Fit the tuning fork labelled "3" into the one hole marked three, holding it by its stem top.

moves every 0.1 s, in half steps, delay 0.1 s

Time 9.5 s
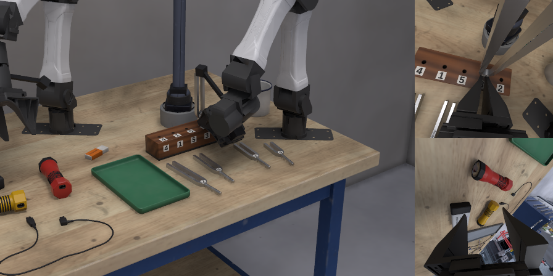C525 R397662587519584449588463471075 L496677638458571557574491566007

L501504502502500499500
L503502500502500499500
L506502501502500499500
L511496491
L518486481498502497500
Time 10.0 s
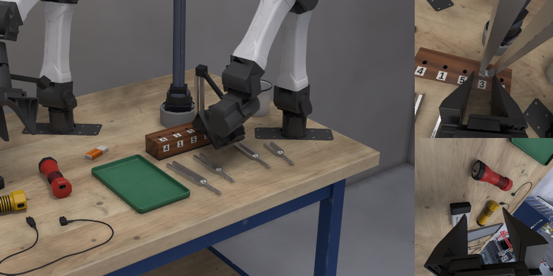C525 R397662587519584449588463471075 L496676638458571557574491567040

L527464466492502493500
L532442460488502491500
L538426458485502491500
L539422465484502489500
L533434474484502489500
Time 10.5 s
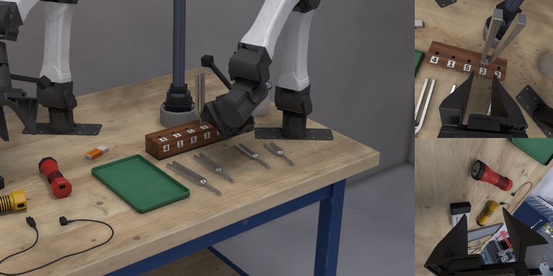C525 R397662587519584449588463471075 L502667631462576553574491566040

L525450483488502491500
L515470491492502493500
hold
L503494498497500500500
hold
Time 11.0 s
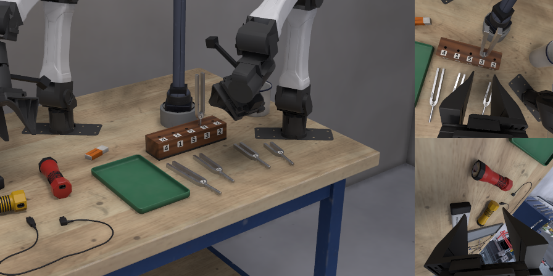C525 R397662587519584449588463471075 L507657627467581548575491566040

hold
hold
hold
hold
hold
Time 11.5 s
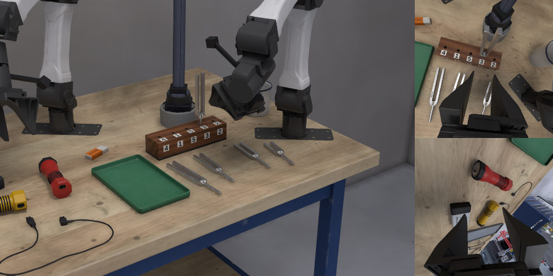C525 R397662587519584449588463471075 L507657627467581548574491566040

hold
hold
hold
hold
hold
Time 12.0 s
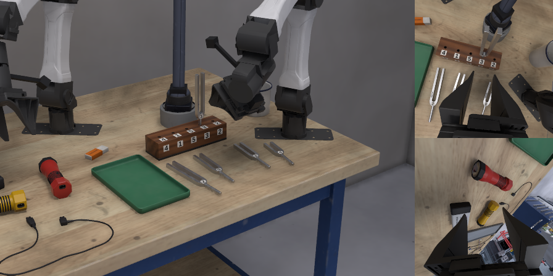C525 R397662587519584449588463471075 L507657627467581548574491566040

done
